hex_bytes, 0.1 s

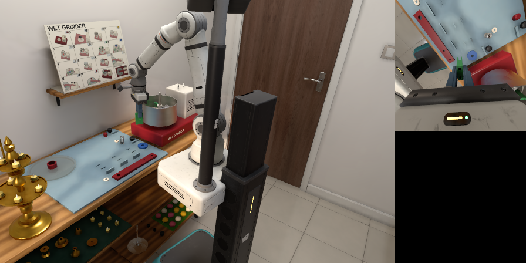R -254 593 1303, 0 100 0, -48 0 88, 12. Base. Camera 1611, 3 46 89, 100 -6 0

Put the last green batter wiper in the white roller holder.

7168A37958007FD8A0FF6800800800
